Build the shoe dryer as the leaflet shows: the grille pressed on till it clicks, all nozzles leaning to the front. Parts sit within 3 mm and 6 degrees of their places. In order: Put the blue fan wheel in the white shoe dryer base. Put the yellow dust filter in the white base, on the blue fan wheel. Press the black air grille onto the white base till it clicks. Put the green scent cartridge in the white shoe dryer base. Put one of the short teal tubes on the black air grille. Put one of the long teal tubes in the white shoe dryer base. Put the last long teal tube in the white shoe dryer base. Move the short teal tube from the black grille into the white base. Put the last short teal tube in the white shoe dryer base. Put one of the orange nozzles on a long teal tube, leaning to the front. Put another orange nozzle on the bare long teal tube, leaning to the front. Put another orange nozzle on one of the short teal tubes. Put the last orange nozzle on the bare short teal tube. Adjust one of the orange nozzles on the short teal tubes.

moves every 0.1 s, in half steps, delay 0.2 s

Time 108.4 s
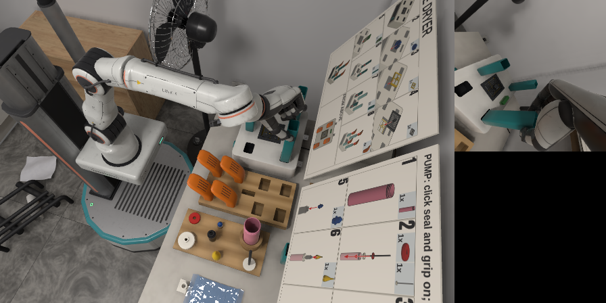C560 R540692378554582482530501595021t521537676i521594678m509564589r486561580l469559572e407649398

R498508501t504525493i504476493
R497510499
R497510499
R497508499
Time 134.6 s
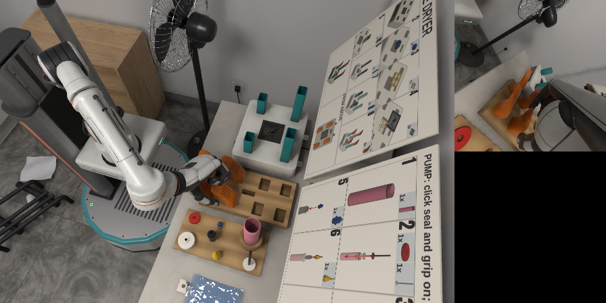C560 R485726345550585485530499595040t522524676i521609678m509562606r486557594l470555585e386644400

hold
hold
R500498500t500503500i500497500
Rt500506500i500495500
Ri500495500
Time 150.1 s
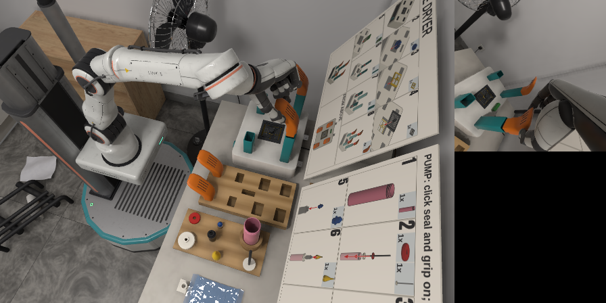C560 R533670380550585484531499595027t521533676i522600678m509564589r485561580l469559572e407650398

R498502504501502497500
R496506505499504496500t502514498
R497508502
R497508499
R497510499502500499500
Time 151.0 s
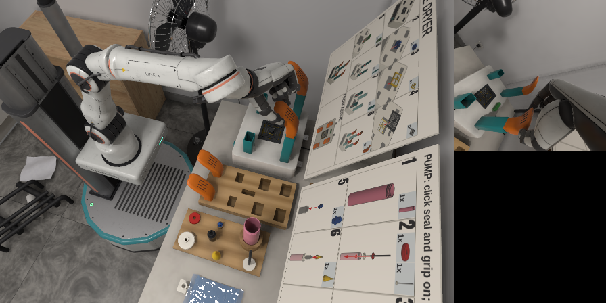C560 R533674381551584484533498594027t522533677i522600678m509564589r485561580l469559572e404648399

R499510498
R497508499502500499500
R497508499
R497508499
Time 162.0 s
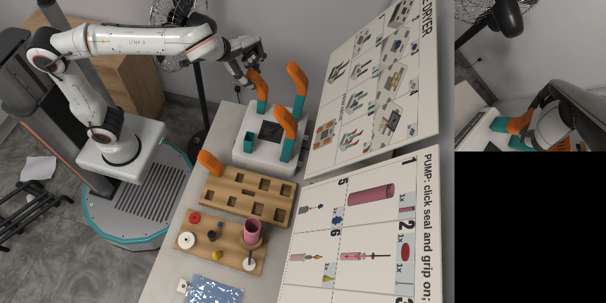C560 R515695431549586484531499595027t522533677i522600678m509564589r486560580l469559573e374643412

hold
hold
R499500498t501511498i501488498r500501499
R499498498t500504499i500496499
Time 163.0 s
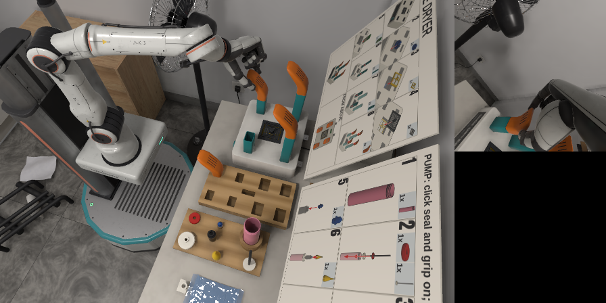C560 R515695432549586484531499595031t521531677i522602678m509564589r486560580l469559573e375643412

R471446459t500495500m500499508r500498508l501497507
R453468435498500501500m500500509l501499504
R441490422498502501500m499500508l501498506
R435508416499502503500m499500506r500500503l501498504
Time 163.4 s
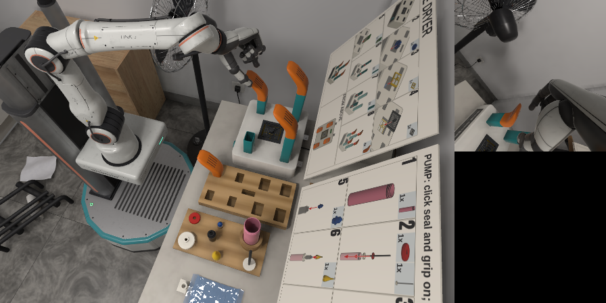C560 R511683425550585484531499595040t521524677i521609678m509562597r486558586l469557578e374643412

R432524415m500500504r500500503l501498504
R434534414r500500503l500500502
R436540418498502504500r499500503l500500502
R438546421499502506500r499500503
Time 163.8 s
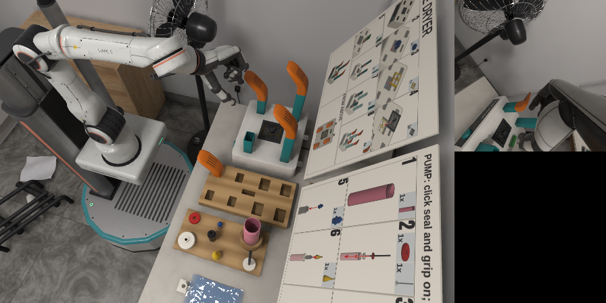C560 R497686407550586485531499595040t521524677i521609678m509562605r486557590l470555583e365644416

R439552423499502506500
R442558426r500500501
R445566428
R450572432499502506500
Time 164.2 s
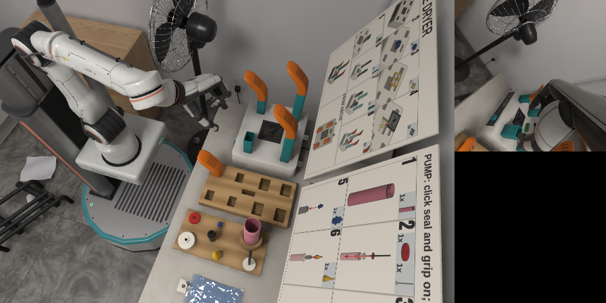C560 R484696390549586485532499595040t521524677i521609678m509562605r486557594l469555585e361645422

R459576441
R468578452
R481574467498502504500
R490566478
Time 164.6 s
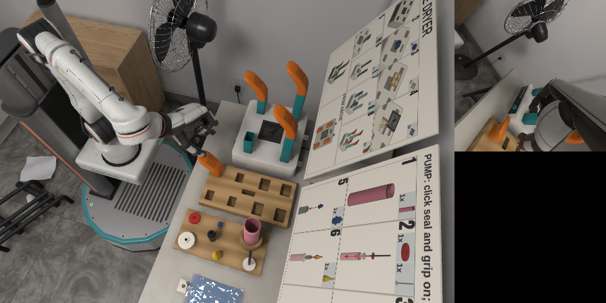C560 R475709378548587485532499595040t521524677i521609678m509562605r486557594l469555585e364645425

R497552488
R501538494
R501524497
R502514499
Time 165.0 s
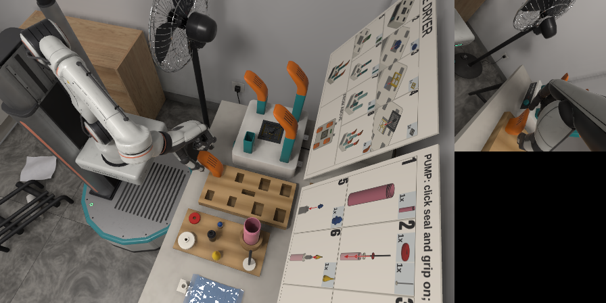C560 R473724373546587484533499594040t521524677i521609678m509562605r486557594l469555585e367644423

hold
R500500500
hold
hold
Rt500506500i500495500
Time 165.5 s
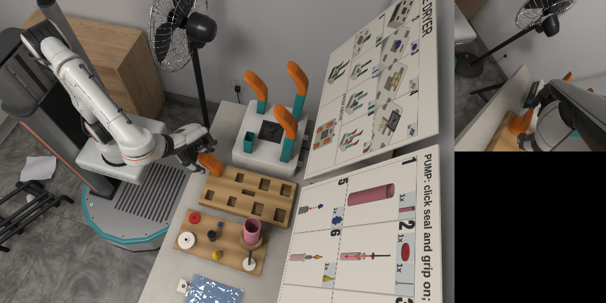C560 R473727373546587484533500594040t521524677i521609678m509562605r486557594l469555585e368644422

hold
Rt500505500i500495500
Rt500504500i500495500
Rt500504500i500495500
Rt500504500i500495500
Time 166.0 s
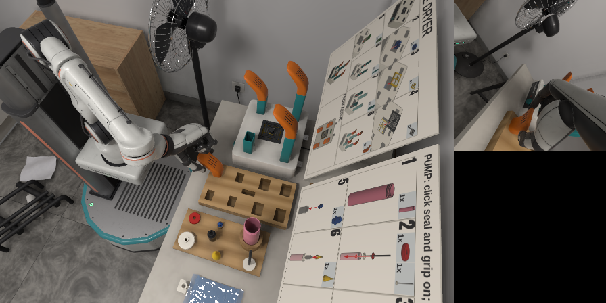C560 R473727372546587484533500594033t521529677i522604678m509562605r486557594l469555585e368644422

Rt500501500i500497500
Rt501507498i501492498m500500498r500500498l501501498
Rt501513497i501487497m500499495r500500496l501501496
Rt501515497i501486497r500500496
R500492500i501486497m500500495r500500496l501501496
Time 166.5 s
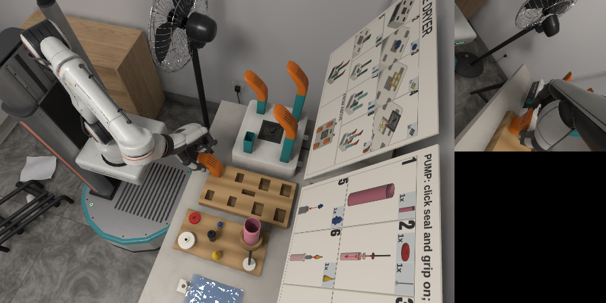C560 R473727373546587484533500594028t521532677i522601678m509562605r486557593l470555585e368644422

R500478500m500500495r500500496l501501496
R498454501r500501496
R501430502m500500496r500501496l500501497
R509412506m500500496r500501496l500501497
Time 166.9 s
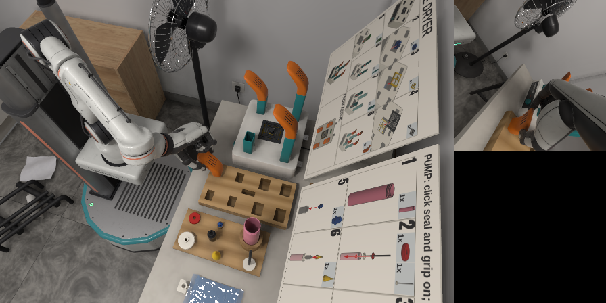C560 R473725372546587484533500594027t521533676i521600678m509562598r486557587l470557579e368644422

R518408512
R528408517m500501496r500501497l500501497
R539410522500500500500
R549418530m500501497r499502498l500501498
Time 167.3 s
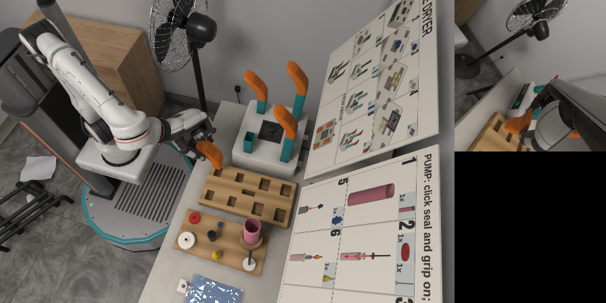C560 R475707374546587483533500594027t521533676i521600678m509562593r486558583l469558575e366645423

R560428537
R567446540
R568464541i502486497m500501500r500502499
R560482537
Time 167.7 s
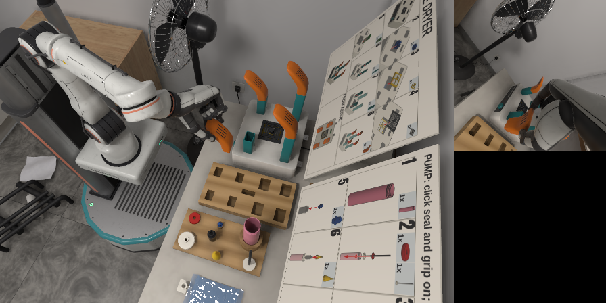C560 R486689380545588483534501594027t521533676i521600678m509563589r486560580l469559573e368644419

R548498529
R534510518
R519518511
R508518504
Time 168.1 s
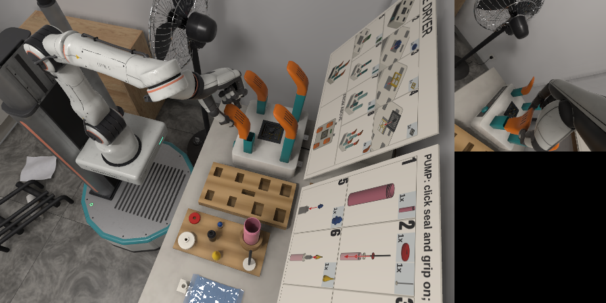C560 R499685388545588483534501594028t521533676i521600678m509564589r486561580l469559573e374643414

R501514502
R499506498
R499502498
hold
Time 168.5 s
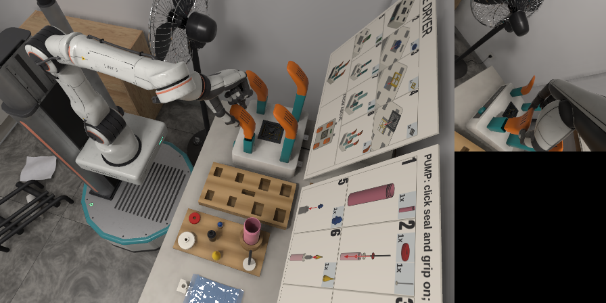C560 R502688390545587483533501594028t521533676i521600678m509564589r486561580l469559573e375643413

hold
R497502499
R497504499
R498508501497502499500
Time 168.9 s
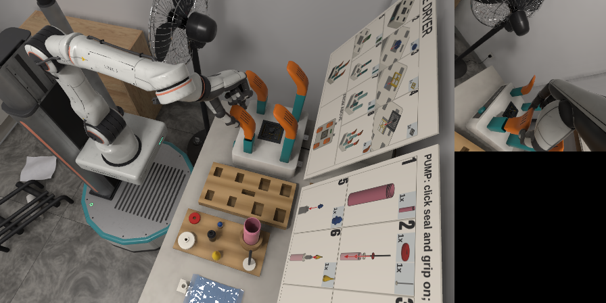C560 R502689390546587483533501594028t521533676i521600678m509564589r486561580l469559573e375643413

R500510500
R500510500
R497510499
R497510499
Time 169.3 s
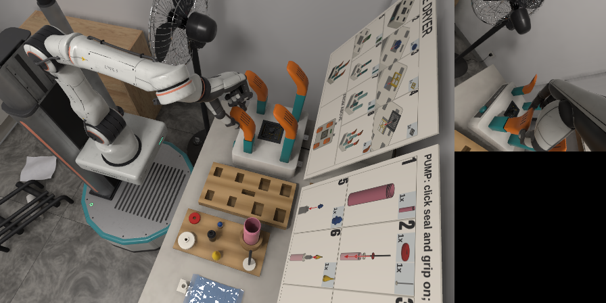C560 R502691390546587482534502594028t521533676i521600678m509564589r486561580l469559573e374643414

R499508498t500515497
R500508500
R500510500
R500510500
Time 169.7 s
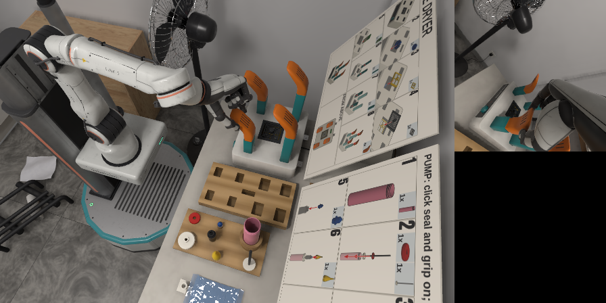C560 R502693390546587482534502594028t521533676i521600678m509564589r486561580l469559573e374643414

R499510498502500499500
R497510499
R499510498
R500506500499500498500
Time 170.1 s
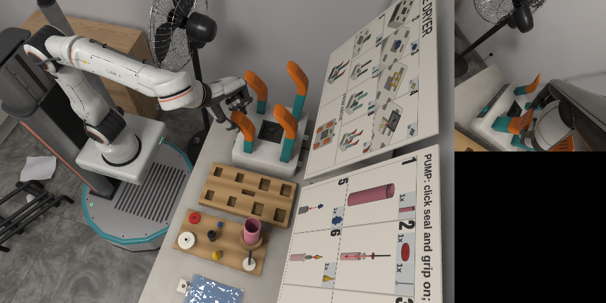C560 R502696390546587482534501594028t521533676i521600678m509564589r486561580l469559573e374643414

hold
R497502499
hold
Rt501514497
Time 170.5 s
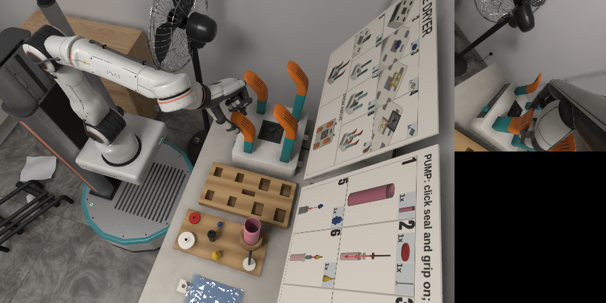C560 R502697390547586482534501594028t521533676i521600678m509564589r486561580l469559573e373643414

Rt500506499i501493499
Rt500499500i500501500
hold
Rt500499500i500502500
Rt500498500i500502500
R500500500t500497500i500503500
Rt500494500i500506500m500499507r500500504l500500503
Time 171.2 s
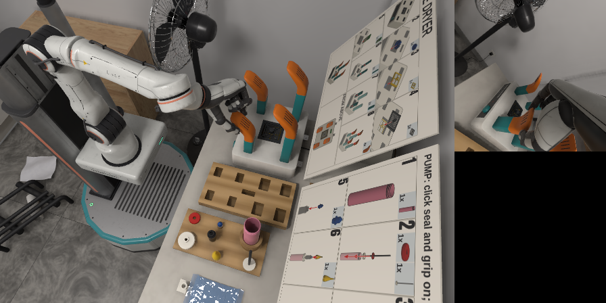C560 R502697390547587482534501594031t520531676i521602678m509564589r486561580l469559573e373643414

Rt501494500m500497510r500497508l501497507
Rm500498511r500498505l500498505
Rm500500508r500497508l501498507
R499488498m500501505r500498506l501499506
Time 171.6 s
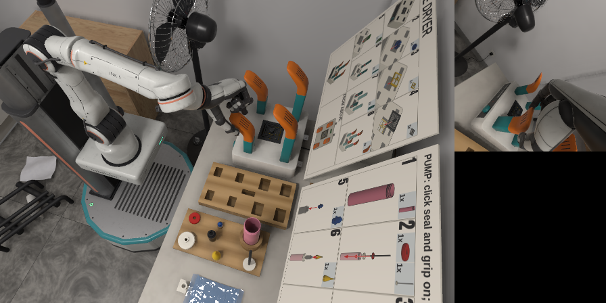C560 R502697390547587482534501594038t521526676i521608678m509562596r486560584l469558576e373643414

R500472500m499501503r500498505l501498504
R504456502r500500503l501500502
R507442507m500500501
R516440528500498500500l500500501
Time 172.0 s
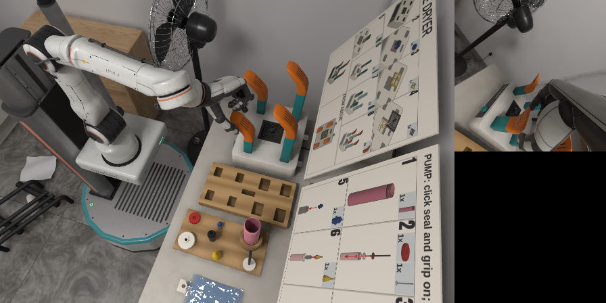C560 R502693390547586482534501594040t522524676i521609678m509562604r486557592l470555584e373643414

R529448558501498497500m500500501
R538466583
R534482595499498496500
R527498602
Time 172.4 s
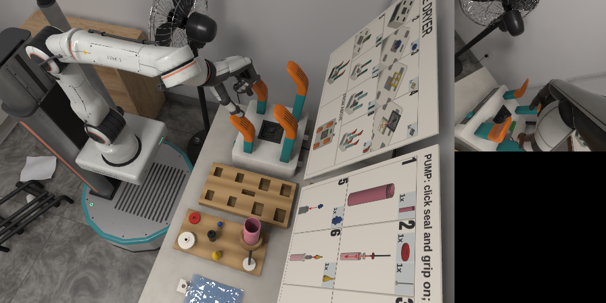C560 R507682399548586482533501594040t521524676i521609678m509562605r486557594l469555585e375643413

R513512604500496493500
R504526593
R498538580501498494500
R497544557
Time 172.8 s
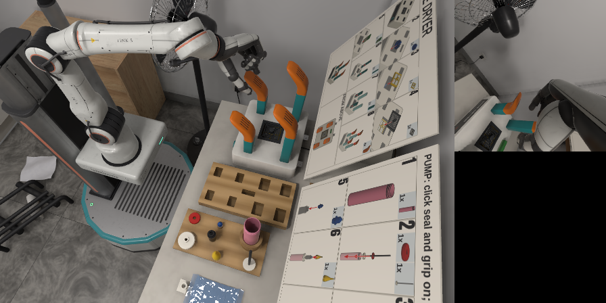C560 R512682420550585482532501595040t521524676i521609678m509562605r486557594l469555585e374643412

R498548537502498496500
R502546521
R504538507
R503526501
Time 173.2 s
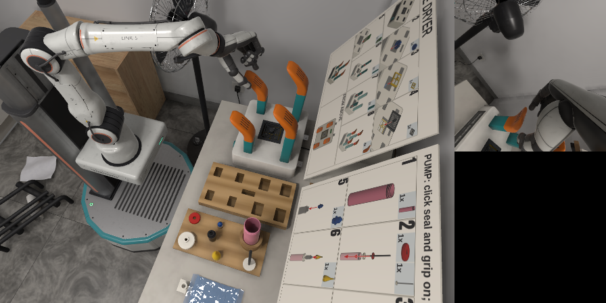C560 R512692432552584482532501595040t521524676i521609678m509562605r486557594l469555585e370643412

R501516497
hold
R499502498
hold
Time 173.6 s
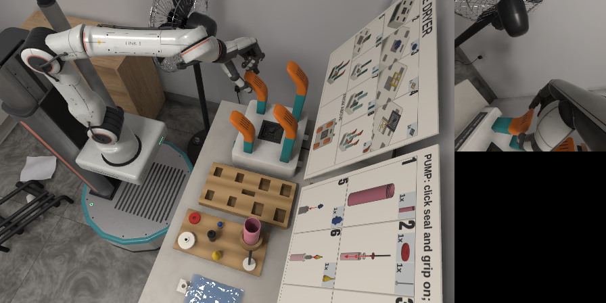C560 R513697432552584483531500595040t521524676i521609678m509562605r486557594l469555585e371643412

hold
Rt500501500
Rt500505500i500495500
hold
Rt500505500
Rt500504500i500496500
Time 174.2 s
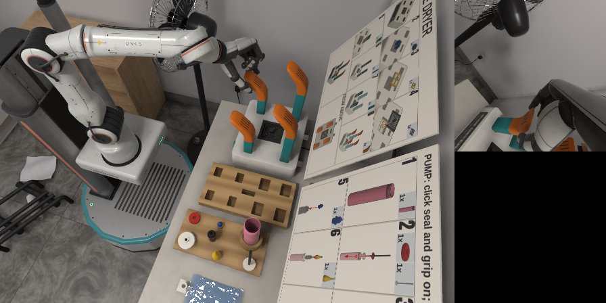C560 R513698432552584483531500595040t522524676i521609678m509562605r486557594l469555585e371643412

Rt500504500i500496500
Rt500503500i500496500
Rt500503500i500496500
Rt500499500i500499500
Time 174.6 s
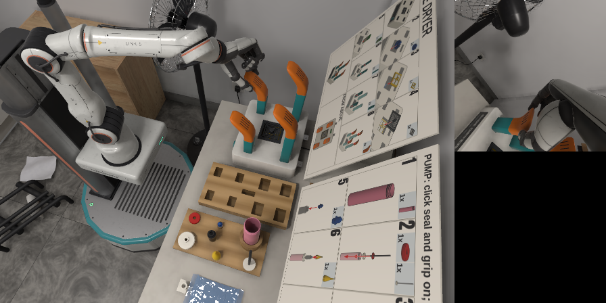C560 R513698432552584483531500595030t521531676i522602678m509562605r486557594l469555585e371643412

Rt500504499i500496499m500500498r500500499l501500499
Rt501508498i501492498m500499495r500500496l501501496
Rt501511498i501490498
Rm500500495r500500496l501501496
R501498497501500502500m500500495r500500496l501501496
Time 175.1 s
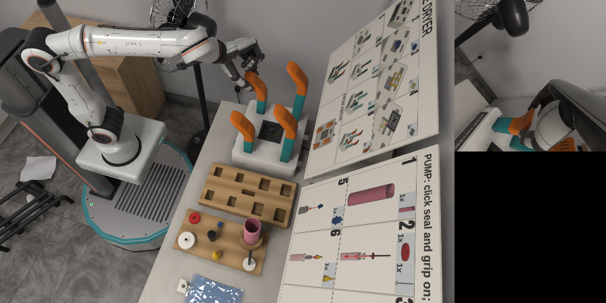C560 R513698432552584483531500595027t522533676i522600678m509561602r486557591l470556582e371643412

R504498495501500504500r500500496
R507496496502500506500m500500496r500501496l500501497
R507498496502500506500m500500496r500501496l500501497
R505498497502500503500m500500496r499501496l500501497
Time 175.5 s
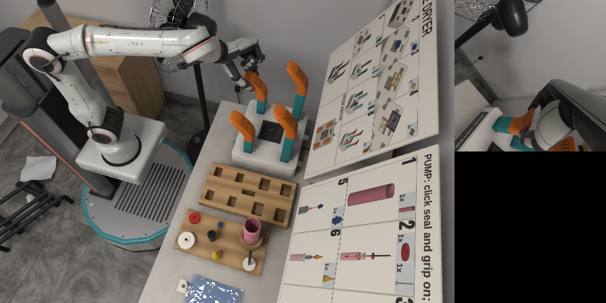C560 R514697432550585483531500595026t522533676i522600678m509561596r486557586l470557578e372643412

Rm500501496r499501496l500501497
hold
Rm500502498r500502498l500501498
hold
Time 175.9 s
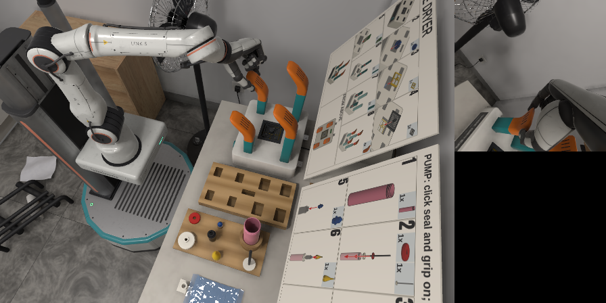C560 R514697432548586484531500595027t522533676i522600678m509562591r486558581l469559574e375643412

hold
Rt500507499i500493499
Rt500502500i500498500
Rt500499500i500501500r500499500
Rt500499500
Rt500498500i500502500
Rt500498500i500502500
Rt500493500i500507500m500499503r500499502l500499502
Rt500491500i500508500m500499508l501498505
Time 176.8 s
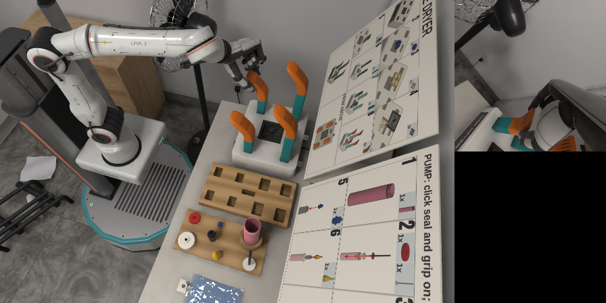C560 R514697432548586484531500595030t521531676i522602678m509564590r486559580l469560572e375643412

Ri500507500m500499508r500499508l501496506
Rm500500509r500499506l501498507
Rm500499508
Rr500500503l500501504
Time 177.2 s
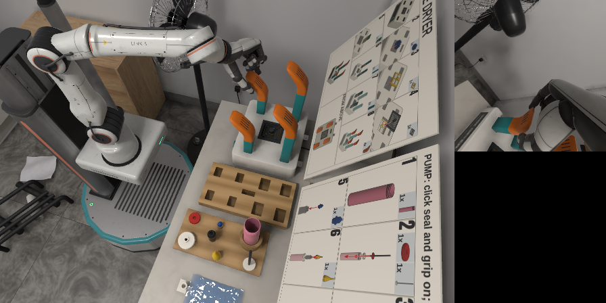C560 R514697432548586484531500595042t521523676i522610678m509562597r486558584l469557577e375643412

R499494498m500500503r500500503l500500503
R499480498r500500503
R499466498r500500503
R500448493r500500503l501499501
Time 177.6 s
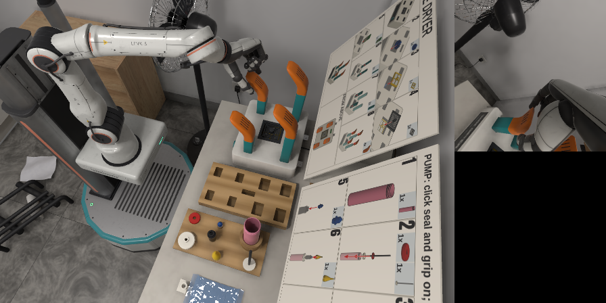C560 R515697432548586484531500595044t521521676i522612678m509562605r486557590l469556583e375643412

R497438481
R485438455
R473446429
R465458411
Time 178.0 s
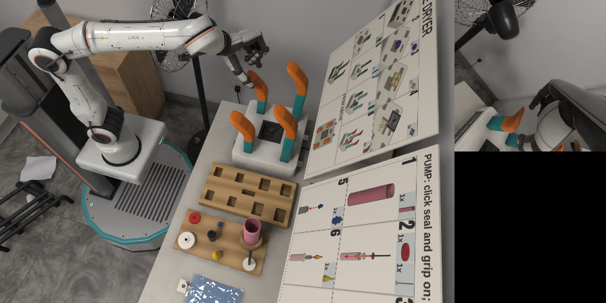C560 R515687430549586484531500595044t521521676i522612678m509562605r486557593l470555585e376643412

R460470404
R458480403499500503500
R456486404
R454490401
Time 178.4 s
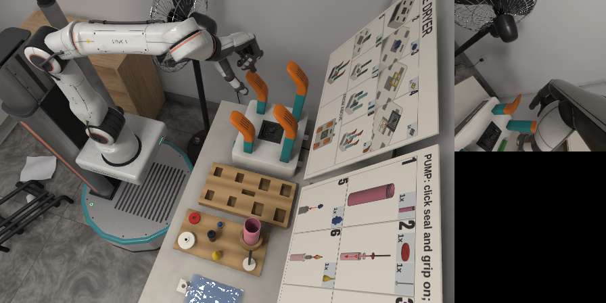C560 R508678413549586485531499595044t521521676i522612678m509562605r486557593l470555585e374643413

R455494403
R454496405
R457496409
R461496416
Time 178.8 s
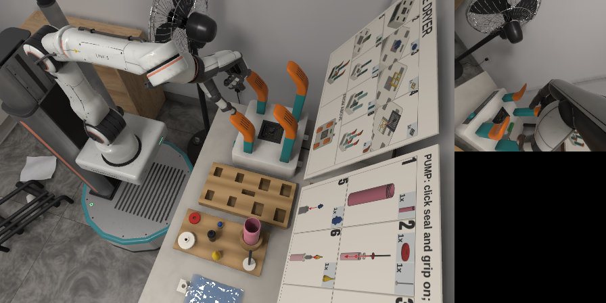C560 R500675395549586486531499595044t521521676i522612678m509562605r486557593l470555585e374643414

R465500425
R473500441
R481500457
R491500475
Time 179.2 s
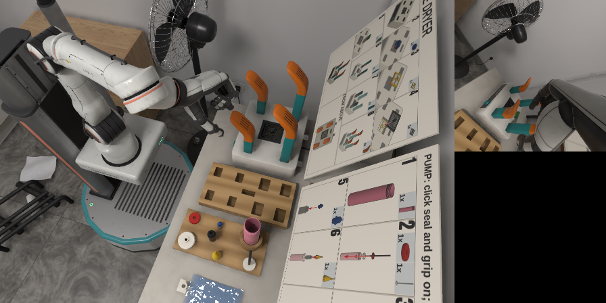C560 R491674374549586486531498595044t521521676i522612678m509562605r486557593l470555585e377643412

R494500487
hold
hold
hold
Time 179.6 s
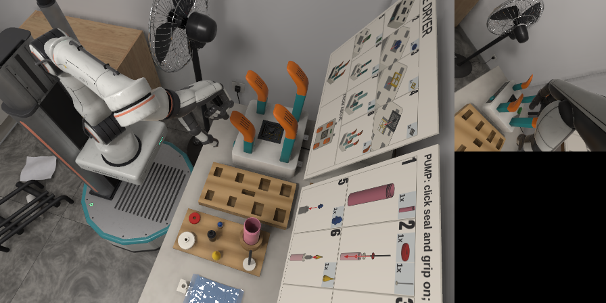C560 R488674368548586485531499595044t521521676i522612678m509562605r486557593l470555585e379643411

hold
hold
hold
hold
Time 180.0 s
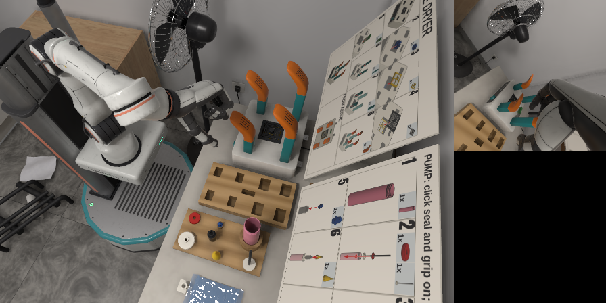C560 R488674367548587485531499595044t521521676i522612678m509562605r486557593l470555585e379643411

hold
hold
hold
hold
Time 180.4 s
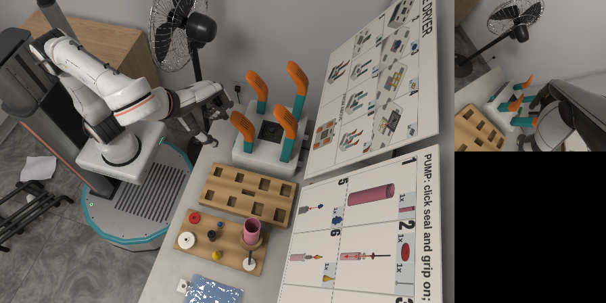C560 R488674367548587485531499595044t521521676i522612678m509562605r486557593l470555585e379643411

hold
hold
hold
hold
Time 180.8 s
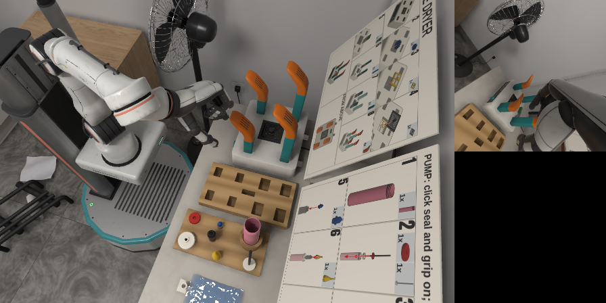C560 R488674367548587485531499595044t521521676i522612678m509562605r486557593l470555585e379643411

done
